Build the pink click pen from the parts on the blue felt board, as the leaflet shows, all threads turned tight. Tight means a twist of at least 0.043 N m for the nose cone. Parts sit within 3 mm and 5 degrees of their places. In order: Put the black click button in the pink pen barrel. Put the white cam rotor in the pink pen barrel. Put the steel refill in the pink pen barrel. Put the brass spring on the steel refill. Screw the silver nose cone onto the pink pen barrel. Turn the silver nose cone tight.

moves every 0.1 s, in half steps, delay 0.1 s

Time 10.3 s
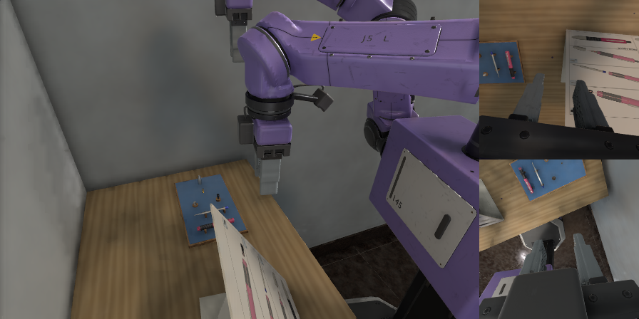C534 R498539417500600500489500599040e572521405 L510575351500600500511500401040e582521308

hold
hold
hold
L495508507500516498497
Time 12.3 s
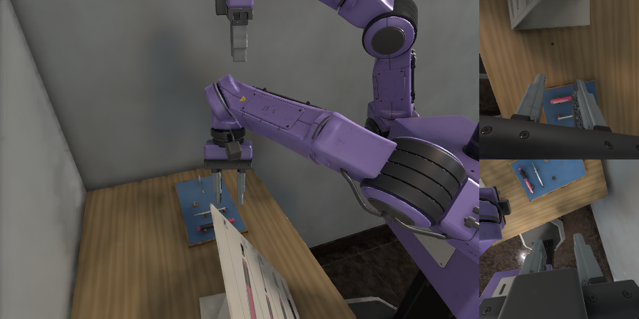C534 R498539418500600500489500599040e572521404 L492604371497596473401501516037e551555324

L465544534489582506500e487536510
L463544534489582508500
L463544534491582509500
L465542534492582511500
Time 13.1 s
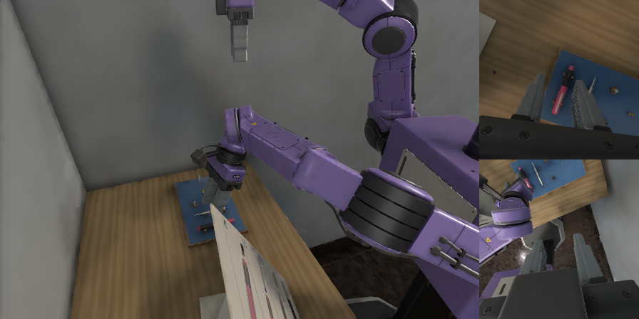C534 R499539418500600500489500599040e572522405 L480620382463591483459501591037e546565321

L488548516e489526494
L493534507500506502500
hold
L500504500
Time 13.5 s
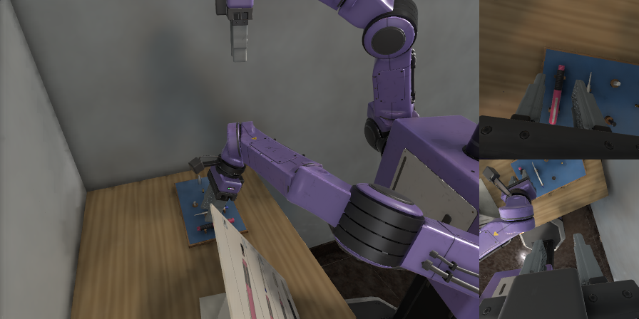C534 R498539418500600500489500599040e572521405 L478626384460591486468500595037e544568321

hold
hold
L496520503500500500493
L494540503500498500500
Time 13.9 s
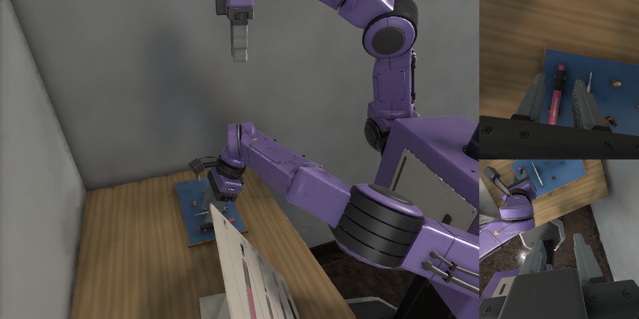C534 R498539418500600500489500599040e572521405 L478627384460591487468500595037e544568321

L496554503
L498550502
L500538500
L500524500
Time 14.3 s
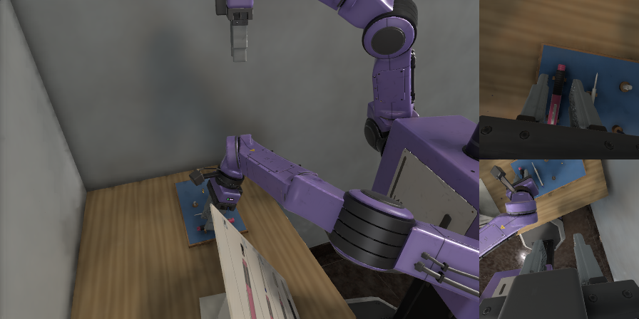C534 R498539418500600500489500599040e572521405 L477636385460591486467500595030e544573323

L500512500
L500506500
L500502500
hold
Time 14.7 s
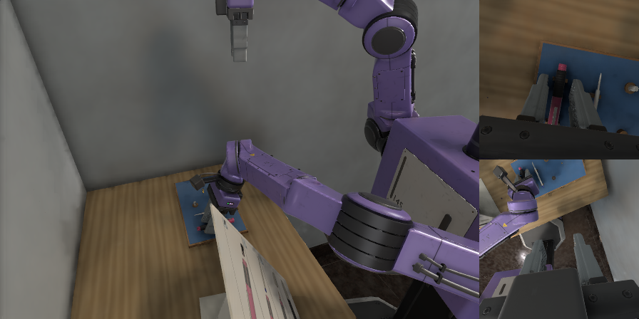C534 R498539418500600500489500599040e572521405 L477638385460591486467500595030e544574323

hold
L500500500500500500470
hold
hold
hold
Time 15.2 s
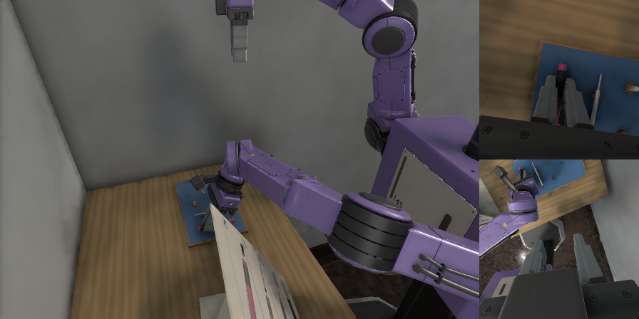C534 R498539418500600500489500599040e572521405 L477638385460591486467500595012e544574323

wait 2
R496524499500488500486 L500488500
R490550498500476500500e512500486 L500478500
R483584496500460500500e516498485 L500468500
R479604497500450500500e517496491 L502462498
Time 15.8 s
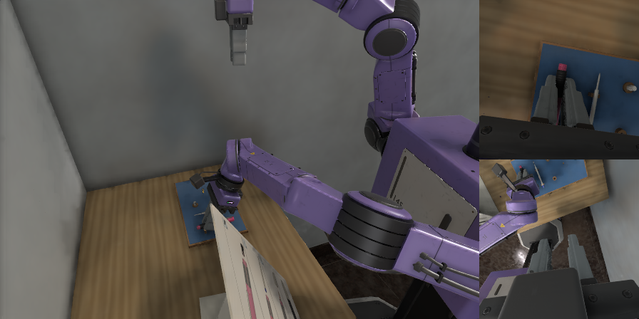C534 R498542417500600500483500599026e573522403 L477636385460591486468500595012e544573323

R477620497500444500500e514496500 L503448495497502507500
R475626498500440502500e508494511 L504436489494504515500
R477626495500438502500e499494522 L504440485489510536500e507446469
R477626495500438502500e489498520 L502448484484514555500e513438468
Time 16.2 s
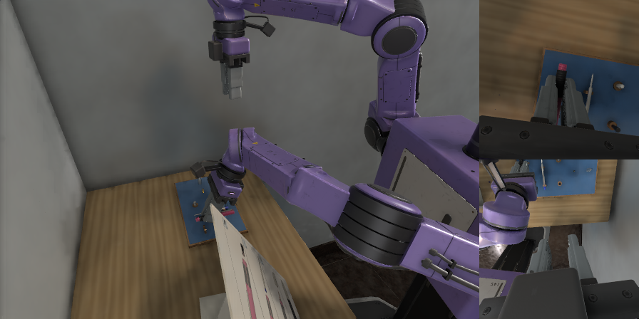C534 R493566417500600499448501585026e575521404 L478626384454588485469500595012e545565319

R477626493500440502500 L503456481482516567500e521434477
R475626496500440502500 L505458479482516571500e527436490
R475626496500440500500 L509458478483518573500e530440499
R475626496500438500500 L511456478485518573500e530450510
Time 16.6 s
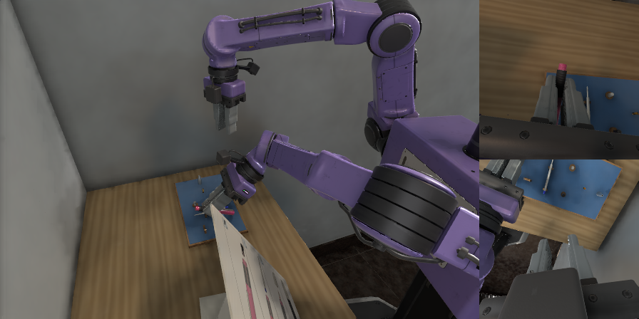C534 R489589416500600500420500559026e570522406 L478618380421559484479499598012e549553316

R475628496500440502500 L513456480487518573500e518472509
R475628496500440502500 L513454480489516574500e497504496
R475626496500442502500 L516454483491516576500e482526491
R477620493500446502500 L518454483495516576500e473542484
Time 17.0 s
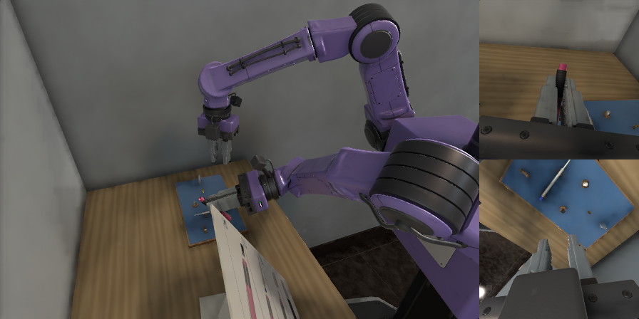C534 R485609416501600500405501530026e563525407 L480611377403523489489500599012e551550317

R483600496500464502500 L522454485497518575500e474544490
R491574497500482502500 L524456484499516571500e479540497
R498540498 L522464487499514561500e484534502
L517474491499510545500
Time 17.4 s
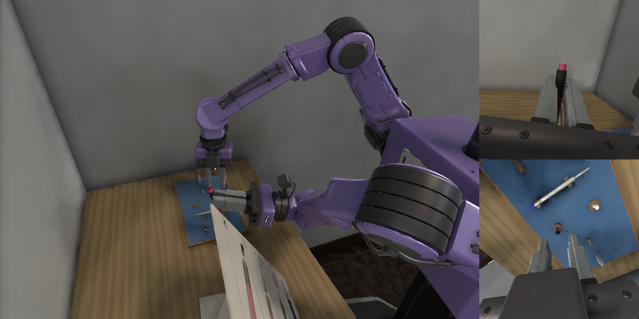C534 R482628415501600500400501505026e554531409 L484603374403477500500499600012e547556314

L509486495500504526500
hold
L500498498
hold
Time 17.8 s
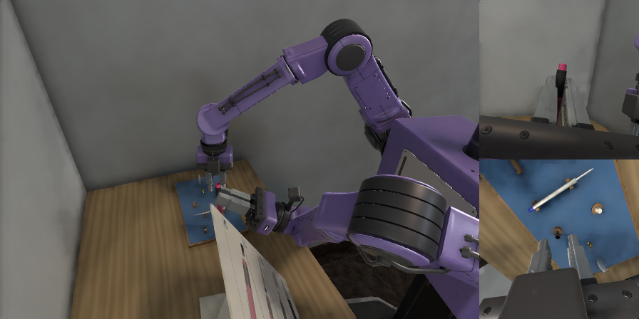C534 R482630415500600500400500504026e553531409 L486599373409458504505500600012e545560315

hold
R500500500
hold
R500510500500500500496
R502526498
R504536497
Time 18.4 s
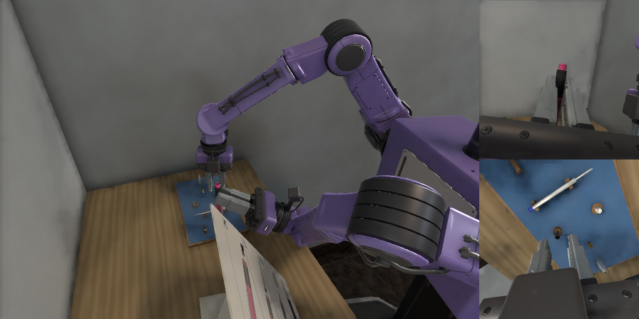C534 R482631415500600500400500504021e552532409 L486599373409458504504500600012e545560315

R504532497
R502520498
hold
R500504500
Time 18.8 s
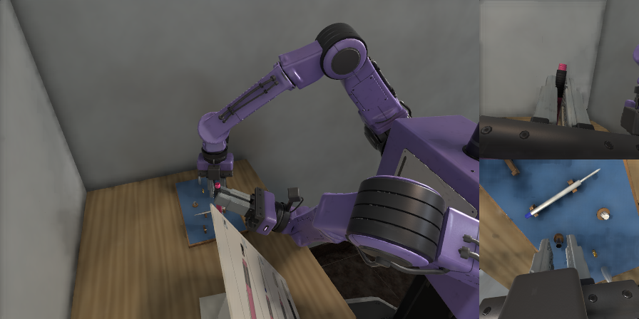C534 R482636414500600500400500504022e551533409 L486599373409458504504500600012e545560315

hold
R500500500500500500478
hold
hold
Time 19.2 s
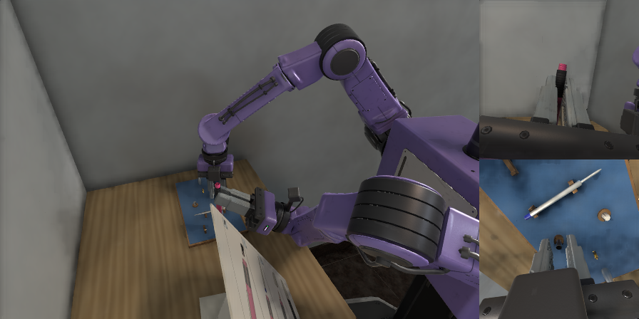C534 R482637414500600500400500504007e551533409 L486599373409458504504500600012e545560315

hold
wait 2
R500490500
R500478500
R500466500
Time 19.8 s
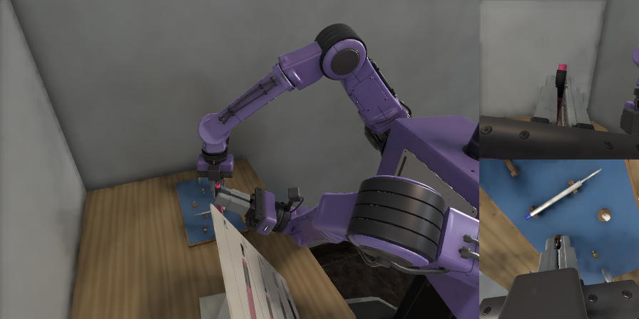C534 R482636414500600500400500504007e551533409 L486599373409458504504500600012e545560315

R500458498
R501438494
R502418484
R503402469
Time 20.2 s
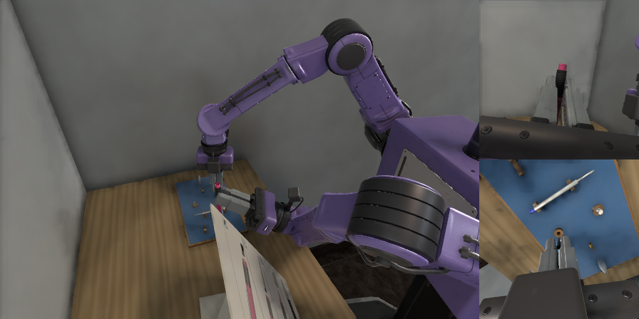C534 R482629414500600500400500504007e554531409 L486599373409458504504500600012e545560315

R507394454e540478484
R508392444500500498500e540480482
R507392442e534484483
R505394441e528488488
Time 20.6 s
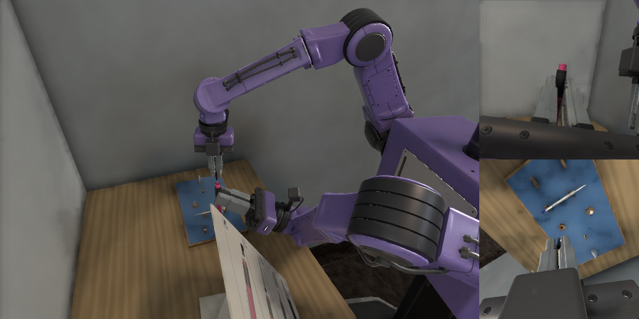C534 R483610407500600500400500504007e562526407 L486599373409458504504500600012e545560315

R507394440e523490492
R508400432e515492504
R508410422e506496501
R510436407e497502496
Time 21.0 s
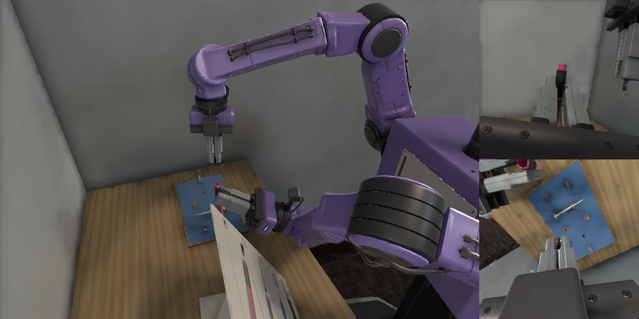C534 R484591396500600500400500504007e567524405 L486599373409458504504500600012e545560315

R511462397e488506498
R510490405e484510498
R507504426e485510496
R506520457e488506500
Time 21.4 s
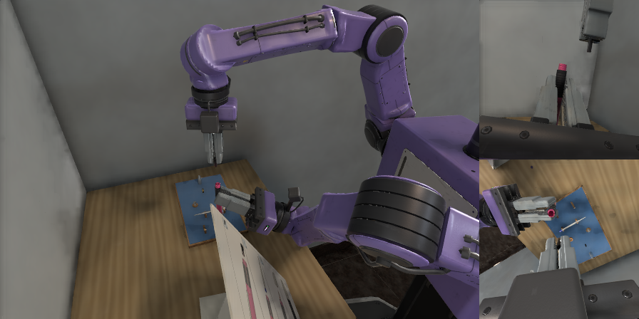C534 R486582377500600501400500504007e565525404 L486599372409458504504500600012e545560315

R503526479e489502510
R501522494
hold
hold
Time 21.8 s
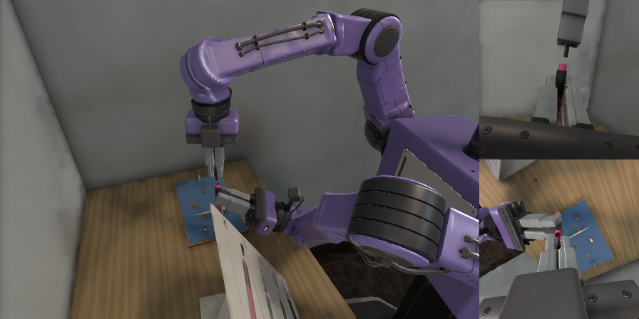C534 R486586373500600500400500504007e563525405 L486599373409458504504500600012e545560315

hold
R502504498
R504510497
R504516497
R502520498
